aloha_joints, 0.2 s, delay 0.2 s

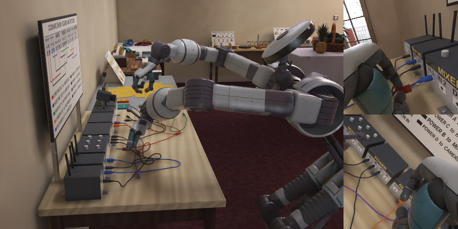R joints 151 68 -103 100 -86 62 -169, 780 -385 228, 0 -1 -100, 93 37 0, 4, tips 24 41 133, 26 76 135, 9 55 93. L joints 135 3 -117 78 65 -115 163, 859 12 60, 41 33 -85, 0 -93 -36, 0, tips 25 -42 133, 27 -69 135, 9 -55 79. Torso joints 291. Base. Camera 791 1507 702, -8 -95 -30, -100 9 0
[2.363, 0.058, -2.034, 1.368, 1.131, -2.008, 2.838, 0.00, 0.025, -0.042, 0.133, 0.027, -0.069, 0.135, 0.009, -0.055, 0.079, 2.634, 1.191, -1.803, 1.748, -1.509, 1.089, -2.948, 0.03, 0.024, 0.041, 0.133, 0.026, 0.076, 0.135, 0.009, 0.055, 0.093, 0.291, 0.000, 0.000, 0.000]

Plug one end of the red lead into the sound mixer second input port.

[2.354, 0.051, -2.030, 1.340, 1.141, -2.013, 2.825, 0.00, 0.028, -0.051, 0.129, 0.028, -0.061, 0.132, 0.009, -0.056, 0.077, 2.634, 1.191, -1.803, 1.747, -1.508, 1.088, -2.949, 0.04, 0.024, 0.040, 0.134, 0.026, 0.076, 0.135, 0.008, 0.054, 0.092, 0.291, 0.000, 0.000, 0.000]
